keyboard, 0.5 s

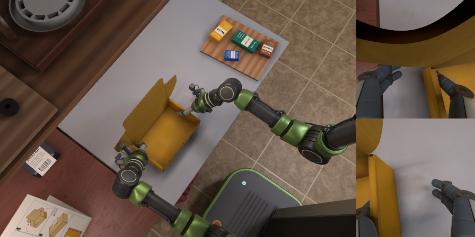R 52 1203 472, -38 85 36, 69 0 73, 91, tips 0 -67 143, 12 41 147, -12 42 147. L -187 1193 258, -35 83 43, 77 -1 63, 55, tips 0 36 145, 12 -36 146, -12 -36 146. Base. Camera 1994, 0 95 31, 100 0 0

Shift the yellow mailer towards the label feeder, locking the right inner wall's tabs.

R> a16 s21 x21 L> d30 r1 w11 q6 x25 thumb 0 5 3
